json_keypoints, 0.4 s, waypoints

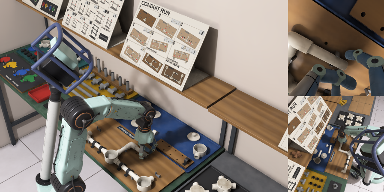R 371 86 34, -1 1 -100, 40 -92 -2, 40, tips 0 27 107, 25 14 147, -25 14 147. Base. Camera -88 -1115 1294, 29 76 -58, 93 -36 0
{"arm": {"points": [372.1, 84.4, 154.5, 358.8, 113.5, 35.0, 382.9, 58.3, 34.0], "thumb": [0.0, 26.6, 107.5], "index": [25.0, 14.2, 146.9], "middle": [-25.3, 14.1, 146.9]}, "base": [0.0, 0.0, 0.000]}

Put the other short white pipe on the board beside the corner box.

{"arm": {"points": [376.1, 96.6, 174.9, 363.9, 125.2, 55.2, 387.8, 70.4, 54.6], "thumb": [0.0, 26.5, 107.2], "index": [25.4, 14.2, 146.9], "middle": [-25.6, 14.3, 147.3]}, "base": [0.0, -0.1, 0.000]}
